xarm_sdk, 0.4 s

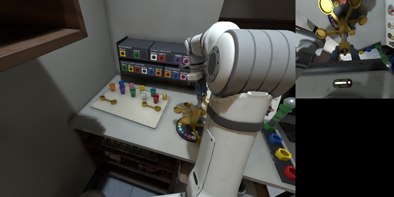R 461 -161 243, -33 -24 -91, 59 -81 0, 33. Base. Head -6 39. Camera 9 141 621, 77 -8 -63, -11 -99 0
arm.set_servo_cartesian([460.6, -160.6, 243.5, -179.9, 23.9, 36.1])
arm.set_gripper_position(256)
base.move(0.0, 0.0, 0.0)
head.move(-6.2, 39.2)

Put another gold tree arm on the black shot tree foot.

arm.set_servo_cartesian([460.7, -160.5, 197.6, -179.9, 23.9, 36.1])
arm.set_gripper_position(5)
base.move(-0.1, 0.0, 0.0)
